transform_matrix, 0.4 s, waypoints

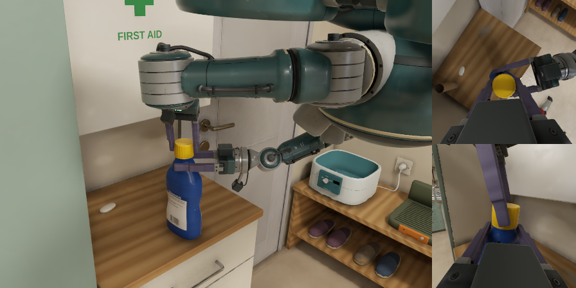R 407 178 214, 64 76 -3, 76 -64 0, 58. L 400 169 254, 19 -24 -95, -77 -63 1, 49. Camera -243 683 625, 66 -64 -40, -68 -73 4
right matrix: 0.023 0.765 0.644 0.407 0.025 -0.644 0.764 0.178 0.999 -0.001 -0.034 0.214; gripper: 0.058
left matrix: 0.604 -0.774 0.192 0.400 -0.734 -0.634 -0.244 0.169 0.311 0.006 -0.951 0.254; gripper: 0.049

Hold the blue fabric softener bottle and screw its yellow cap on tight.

right matrix: 0.034 0.768 0.640 0.404 0.040 -0.641 0.767 0.177 0.999 0.000 -0.052 0.206; gripper: 0.051
left matrix: 0.042 -0.999 0.008 0.399 -0.949 -0.042 -0.311 0.168 0.311 0.006 -0.950 0.251; gripper: 0.040
